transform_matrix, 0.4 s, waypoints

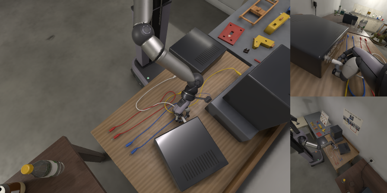R 623 -321 803, 56 -7 -83, -13 -99 0, 1, tips 13 28 89, 16 45 91, 6 37 53, -9 35 47. Base. Camera 698 -574 1560, -34 21 -92, 55 83 -2
matrix: 0.819 -0.126 0.560 0.623 -0.102 -0.992 -0.073 -0.321 0.565 0.003 -0.825 0.803; gripper: 0.001; thumb: 0.013 0.028 0.089; index: 0.016 0.045 0.091; middle: 0.006 0.037 0.053; ring: -0.009 0.035 0.047
base: 0.000 0.000 0.000

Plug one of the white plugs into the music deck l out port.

matrix: 0.818 -0.122 0.562 0.636 -0.100 -0.992 -0.071 -0.321 0.566 0.002 -0.824 0.805; gripper: 0.000; thumb: 0.017 0.045 0.080; index: 0.020 0.028 0.079
base: 0.000 0.000 0.001
